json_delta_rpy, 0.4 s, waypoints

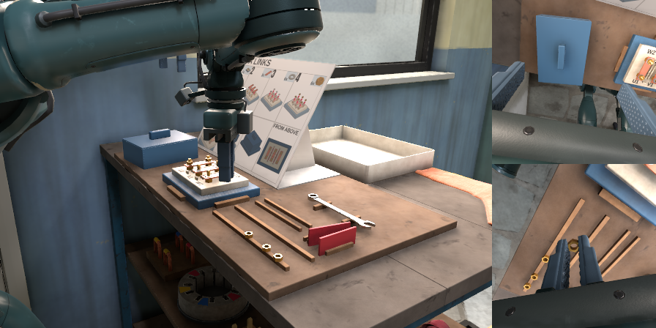R 425 -93 108, 0 0 -100, 70 71 0, 12. L 498 321 266, 0 0 -100, 0 -100 0, 110. Base. Camera 79 -711 355, 50 81 -31, 85 -53 0

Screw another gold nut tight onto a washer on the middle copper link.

{"right": {"position": {"x": 15.6, "y": 110.8, "z": -0.4}, "rotation": {"roll": 0.2, "pitch": 0.1, "yaw": 26.2}, "grip": 0.08}, "left": {"position": {"x": -0.1, "y": 0.0, "z": -0.1}}, "base": {"forward": -0.1, "left": -0.2, "turn_left": 0.0}}
